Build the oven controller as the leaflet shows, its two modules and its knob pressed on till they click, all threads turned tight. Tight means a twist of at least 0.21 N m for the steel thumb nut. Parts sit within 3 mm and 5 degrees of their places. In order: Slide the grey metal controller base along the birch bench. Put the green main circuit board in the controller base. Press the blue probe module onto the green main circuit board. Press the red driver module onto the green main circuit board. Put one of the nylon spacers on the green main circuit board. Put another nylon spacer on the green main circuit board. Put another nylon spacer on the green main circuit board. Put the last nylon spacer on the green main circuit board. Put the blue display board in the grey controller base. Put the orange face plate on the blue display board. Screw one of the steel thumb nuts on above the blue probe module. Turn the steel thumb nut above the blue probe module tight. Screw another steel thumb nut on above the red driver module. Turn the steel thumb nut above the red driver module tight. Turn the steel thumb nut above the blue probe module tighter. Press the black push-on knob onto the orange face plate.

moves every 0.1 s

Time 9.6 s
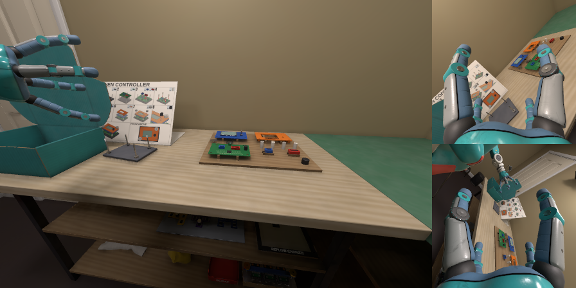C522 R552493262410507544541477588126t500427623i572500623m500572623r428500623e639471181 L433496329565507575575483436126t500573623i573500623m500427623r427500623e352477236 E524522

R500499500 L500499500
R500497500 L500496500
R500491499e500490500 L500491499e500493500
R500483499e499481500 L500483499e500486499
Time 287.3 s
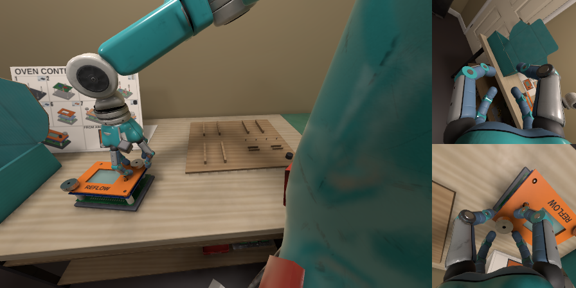C536 R448566321503600500400503509047t500470623i530500623m500530623r470500623e506479347 L396541211435520574475403504054t500537622i529500621m500471621r471500621e457519103 E445536

R500499499500445499500e495497497 L528517556514506478500
R500499500500445499500 L530512557513507480500
R500499500499445500500 L531508557511509481500t500501500
R501499500499445499500e498496499 L533504556508510483500e481522538
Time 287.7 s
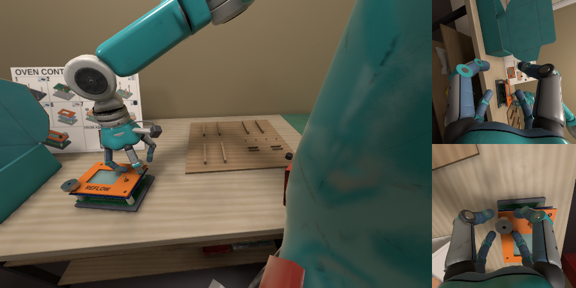C536 R448566321503600501425503434047t500470623i530500623m500530623r470500623e504478346 L409547236451522584447416491066t500539623i539500623m500461623r461500623e451532118 E445536

R501498500500446499500 L534501555506510484500e482520540
R501498499500450500500 L536499555505511486500e480516542
R501499500500459500500 L538498553503513488500e478511543
R500499500500476500500 L540497552501514489500
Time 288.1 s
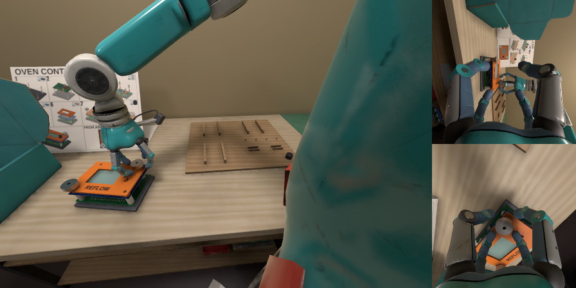C536 R448566321503600503478504403047t500470623i530500623m500530623r469500623e504476346 L423547257468524592432427495066t500540623i540500623m500460623r460500623e443539136 E445536

R500499499500491500500 L542498550499514490500
L543502548496515492500
L544507546493516495500
L541516541490516499500e477492552
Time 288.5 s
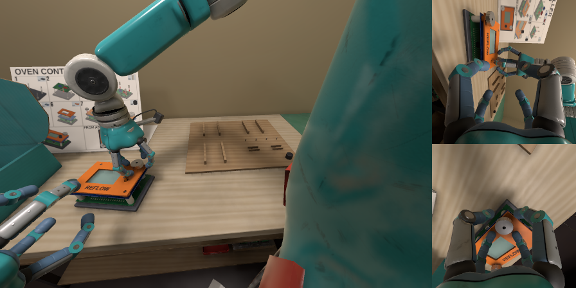C536 R448566321502600503486503401047t500470623i530500623m500530623r469500623e504476346 L442548279492531595424436514066t500540623i540500623m500460623r460500623e432539158 E445536

L536524535488515502500e482490549
L526529524489511503500e489492537
L515531513492507503500e497495522
L507525505
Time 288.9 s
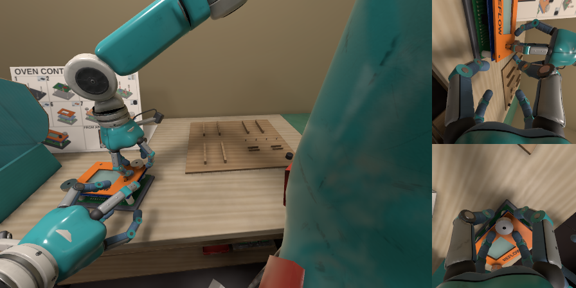C536 R448566321502600503485503401047t500470623i530500623m500530623r469500623e504476346 L454562291506546589431438537066t500540623i540500623m500460623r460500623e428537174 E445536

L502516501
L500508499
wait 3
Rm500501501
hold
hold
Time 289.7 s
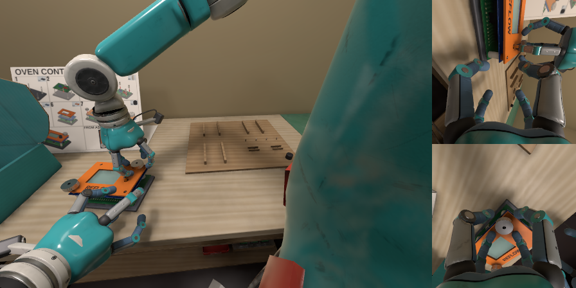C536 R448566321502600503485503401047t500470623i530500623m500530623r469500623e504476346 L454566291506546589431438537066t500540623i540500623m500460623r460500623e429537175 E445536

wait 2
L501498500
Rm500502500
hold
L501498499
hold
L500499500
L500502503499501500500
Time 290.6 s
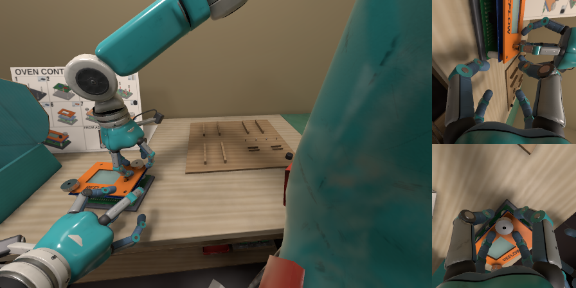C536 R448566321502600503485503401048t500470623i530500623m500531623r469500623e504476346 L454566291506546589431438537066t500540623i540500623m500460623r460500623e429537175 E445536

L499505506
L498508509499501501500
L498509510
L498508509499500501500
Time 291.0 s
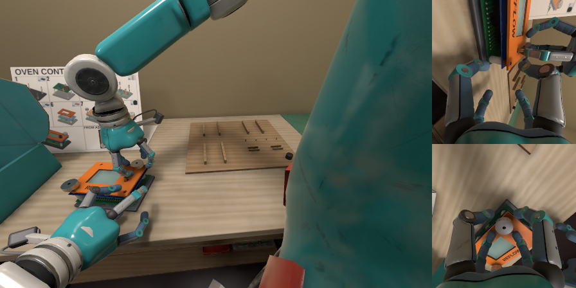C536 R448566321502600503485503401048t500470623i530500623m500531623r469500623e504476346 L453569294507547588432438539066t500540623i540500623m500460623r460500623e429536179 E445536

L498507508499500501500
L499507505
L500508501
L501508499
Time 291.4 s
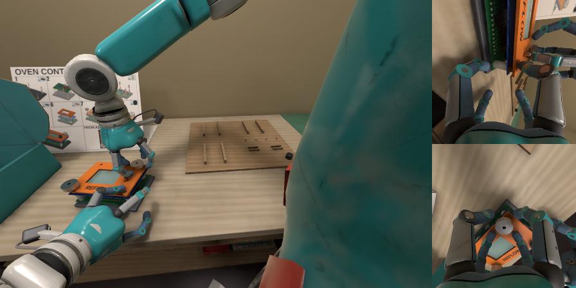C536 R448566321502600503485503401048t500470623i530500623m500531623r469500623e504476346 L453573297507548587433438540067t500540623i540500623m500460623r460500623e430536181 E445536

L501507499
L500507499
L500507499t500497500
Rm500500501 L499507499499500500500
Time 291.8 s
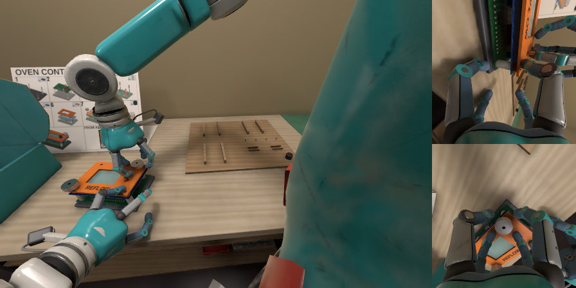C536 R448566321502600503485503401048t500470623i530500623m500531623r469500623e504476346 L453575297507547588433437539071t500545623i540500623m500460623r460500623e431537181 E445536

Rm500499500 Lt500494500
Lt500492500
Lt500491500
Lt500490500
Lt500489500
R500498501499500500500t500508500i492500500m500491500r508500500
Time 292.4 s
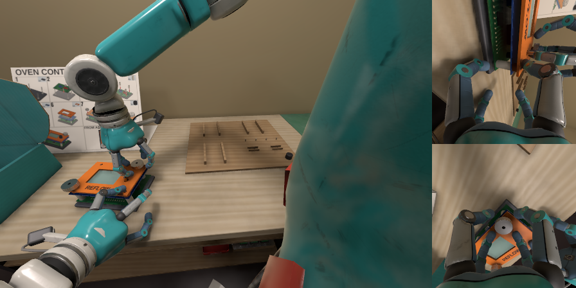C536 R448566321502600503485503401047t500470623i530500623m500530623r470500623e504476346 L453575297507546589434436538070t500544623i540500623m500460623r460500623e431537181 E445536

R500498501498500501500t500512500i488500500m500488500r512500500 Lt500488499
R500498501498500501500t500512500i488500500m500488500r512500500 Lt500488499
Rt500504499i493500498m500493498r507500498 L499506499t500487499
Rt500515492i477500488m500476487r523500488
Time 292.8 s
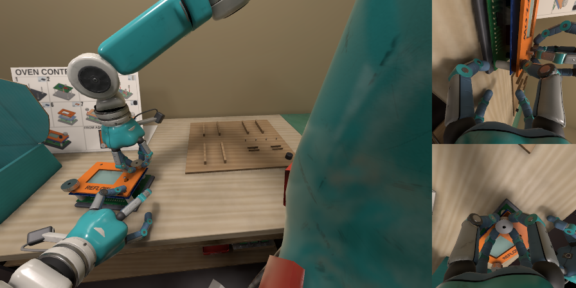C536 R448566321501600501485501401026t500481623i519500623m500520623r480500623e505476347 L453574297507546589434436538069t500542624i540500623m500460623r460500623e431537181 E445536

Rt500525484i467500476m500465475r534500476 Lt500487498
R501498500500507501500t500528481i463500471m500462469r538500470 Lt500487498
R501498500500518501500t500530477i460500464m500459462r541500463 Lt500486498
R500498500500533500500t500531474i459500460m500457458r542500459
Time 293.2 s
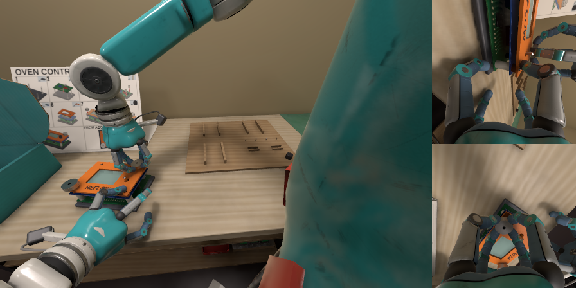C536 R448566321501600501468501405021t500483621i517500621m500518622r482500622e505477347 L453574297507546589434436538068t500541623i540500623m500460623r460500623e431537181 E445536

R500498500500547500500t500531475i459500461m500458459r542500460
R500498500500555500500e502500501 Lt500486498
R500498500500558501500
R500498500501560501500
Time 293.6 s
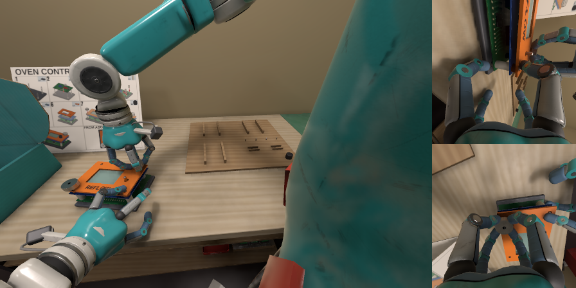C536 R448566321501600501410501457021t500484621i517500621m500518622r482500622e506478347 L453574297507546589434436538068t500541623i540500623m500460623r460500623e431537181 E445536

R500498501501560500500e501502500 Lt500486498
R499498501500559500500
R499498501500560501500 Lt500485497
R499498501501561501500e500503500
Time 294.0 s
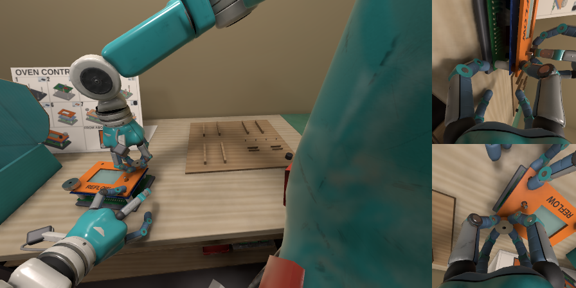C536 R448566321501600500408501540021t500483621i517500621m500518622r482500622e506480347 L453574297507546589434436538067t500541623i540500623m500460623r460500623e431537181 E445536

R499498501501560500500
R499498501501558501500
R500498505501552501500t500525480i465500466m500455458r545500457
R501499504500538500500t500528478i467500469m499456457r547500455e502501501 Lt500485497
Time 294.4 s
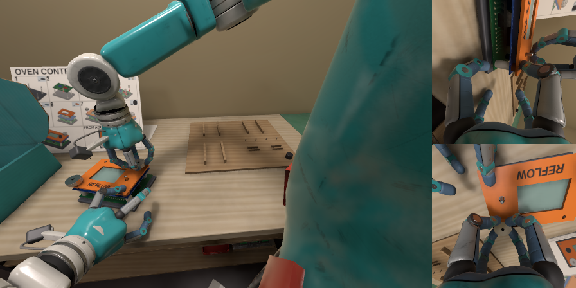C536 R448566320501600501461500592019t500485620i511500619m500517622r477500623e507481347 L453574297507546589434436538067t500541623i540500623m500460623r460500623e431537181 E445536

R499499503500520500500 Lt500484497
R500499502i469500471m499460460
Ri470500472m498461461r549500454
Rt499529478m498461462
Rt499529478i470500473m498461461
Rt500516490i482500488m498476484r532500482 Lt500483497
Rt500500499i499500500m500499500r501500500
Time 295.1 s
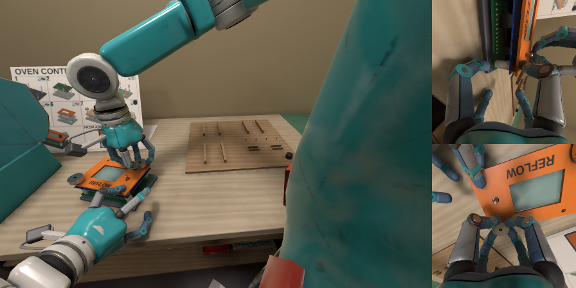C536 R448566321502600501470500595018t500484621i510500619m500515621r475500624e507481347 L453574297507546589434436538067t500541623i540500623m500460623r460500623e431537181 E445536

Rt500499500i501500500m500501500r499500500
Rt500498500i502500500m500502500r498500500
Rt500498500i503500500m500503500r498500500
Rt500492500i512500501m500510500r494500499
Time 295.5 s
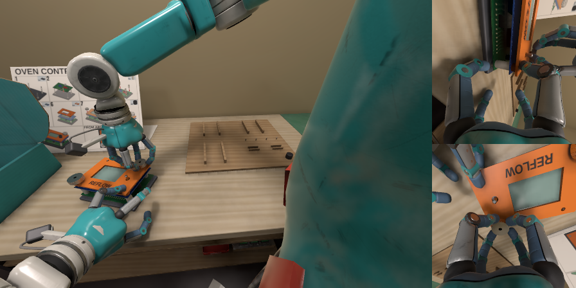C536 R448566321501600501471499596024t500481621i513500620m500518622r472500624e507481347 L453574297507546589434436538067t500540623i540500623m500460623r460500623e431537181 E445536

Rt500488501i518500502m500512501 Lt500483496
Rt500489502i514500503r498500499
Rt500495502m500506501
Rt500499501i504500501 Lt500483496
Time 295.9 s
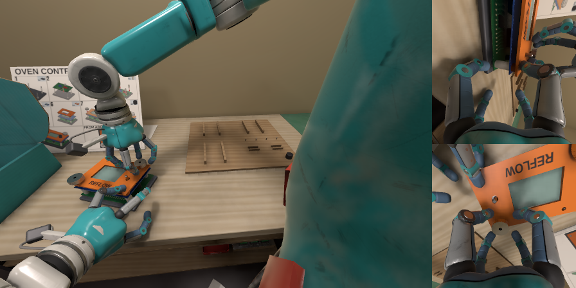C536 R448566321501600501471500596047t500469623i530500623m500530623r468500623e507481347 L453574297507546589434436538067t500540623i540500623m500460623r460500623e431537181 E445536

Rr501500500
Rm500501500
R501499500500498500500 Lt500482496
R502499500500495500500
R503499500500487500500
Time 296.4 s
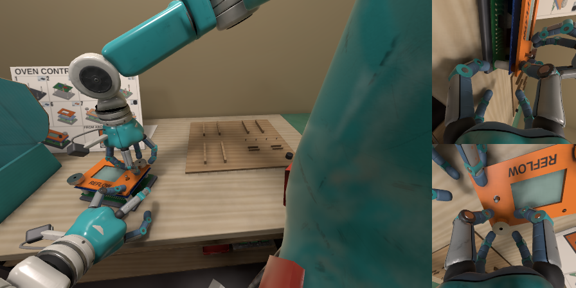C536 R448566321501600501466500594048t500469623i531500623m500530623r469500623e507481347 L453574297507546589434436538067t500540623i540500623m500460623r460500623e431537181 E445536

R504499501500476500500
R503499501499464500500
R503498501499454500500e500495501
R502499501500449500500
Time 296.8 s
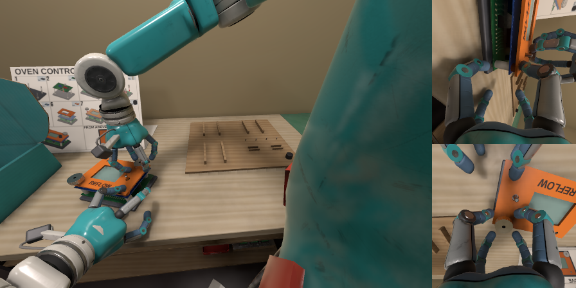C536 R450566322501600500420500560048t500469623i531500623m500530623r469500623e508480348 L453574297507546589434436538066t500540623i540500623m500460623r460500623e431537181 E445536

R501499500500447500500
R501499500500447499500
R500498500500447499500e495495498
R500499500500446500500
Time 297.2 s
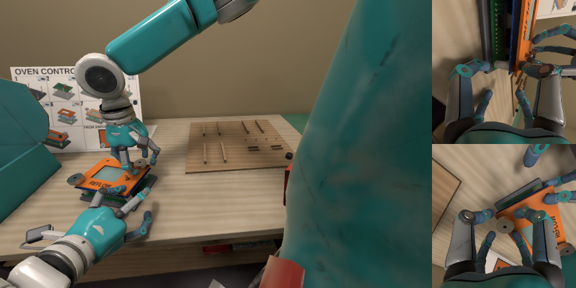C536 R450566322501600501401501485048t500469623i531500623m500530623r469500623e507478348 L453574297507546589434436538066t500540623i540500623m500460623r460500623e431537181 E445536

R500499500499446500500
R501499500499447499500
R500499500500447499500e498496499
R500499499500447500500
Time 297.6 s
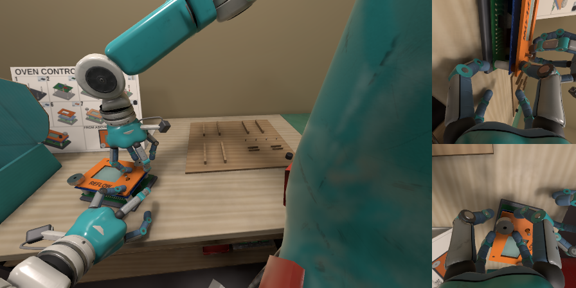C536 R450566322501600501441501419048t500469623i531500623m500530623r469500623e507477348 L453574297507546589434436538066t500540623i540500623m500460623r460500623e431537181 E445536

R500498500500446500500
R501499500500449500500e497495499
R500499500500455500500
R500499500500468500500
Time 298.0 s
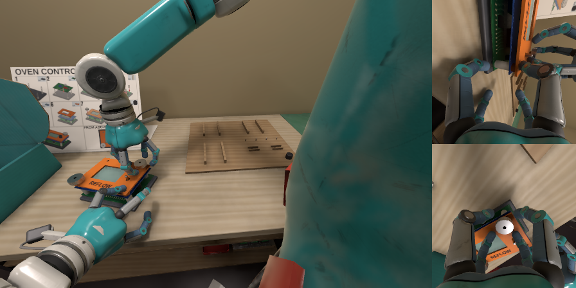C536 R450566322501600501508501400048t500469623i531500623m500530623r469500623e506475347 L453574297507546589434436538067t500540623i540500623m500460623r460500623e431537181 E445536

R501499500500485499500
R501499500500496500500
hold
hold
hold
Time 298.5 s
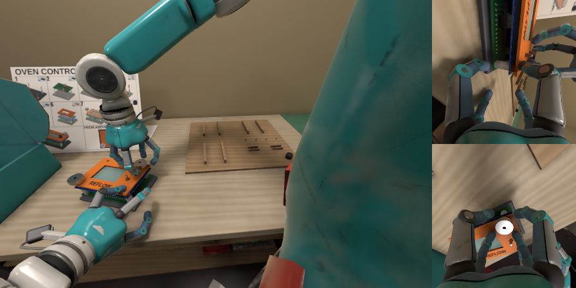C536 R450566322501600501515501401048t500469623i531500623m500530623r469500623e506475347 L453574297507546589434436538067t500540623i540500623m500460623r460500623e431537181 E445536

R500498500t500509500i493500500m500492500r508500500
R501497500499500499500t500512500i489500500m500488500r512500500
Rt500512500i489500500m500488500r512500500
Rt500505500i490500500m500495500r506500500 Lt500482496
